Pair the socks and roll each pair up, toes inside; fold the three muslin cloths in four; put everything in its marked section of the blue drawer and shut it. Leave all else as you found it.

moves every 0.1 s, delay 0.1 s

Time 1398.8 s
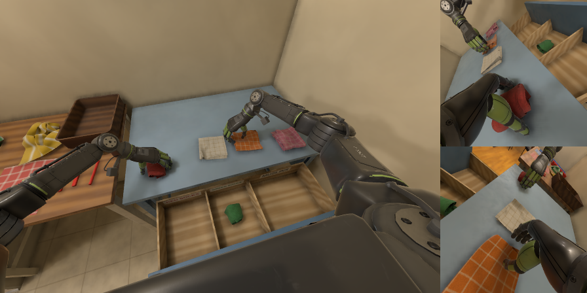C552 R522643374508600502403508475052t515513624i521580625m504580625r488581621l473583609e577579319 L431648332500600500404500471096t515512623i521399626m504394625r488393621l473399604e386582259 E485552

hold
hold
L500500499t500496501i500502500m500505500r500506500l499505503
Li500502500
Li500501499m500505500r500506500l500505503
L501500499t500493500m500505500r500506500l500505502
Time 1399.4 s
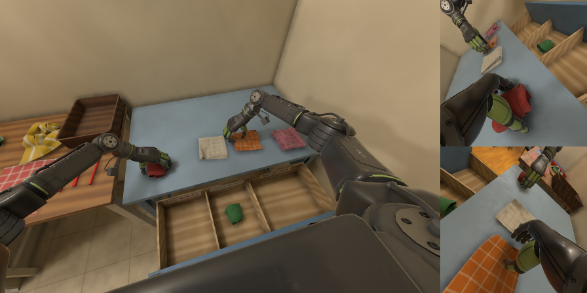C552 R522643374508600502403508475052t515513624i521580625m504580625r488581621l473583609e577579319 L431648333500600500404500470092t515508624i521405627m504399625r488399621l472405607e386582259 E485552

Li500496498m500505500r500506500
Lt500494500i500492498m500505500r500506500l500505502
Lt499494500i500491497m500505500r500506500l500507501
Lt499494500m500505500r500506500
Lt500494500m500505500r500506500l500504500
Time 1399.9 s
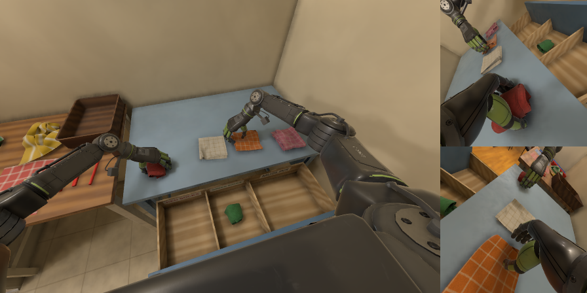C552 R522643374508600502403508475052t515513624i521580625m504580625r488581621l473583609e577579319 L431648333500600500404500471082t515499624i521400626m504406625r488408621l473414610e386582259 E485552

Lt500494500m500505500r500506500l500504500
Lt500494500m500505500r500505500l500504500
Lt500495500m500505500r500505500l500504500
Lt500495500m500505500r500505500l500504500
Lt500495500m500505500r500505500l500504500
